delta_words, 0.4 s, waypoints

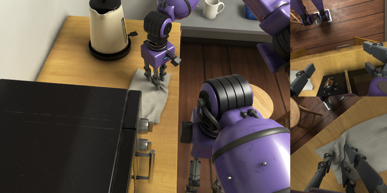R 55 732 700, 5 100 4, -81 6 -59, 30. L 137 590 284, 0 100 0, -10 0 -100, 128. Camera 756, 1 77 64, 100 -1 0

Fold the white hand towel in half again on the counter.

R right 1 down 2 away 1 tipnear 2 tipleft 2 L right 0
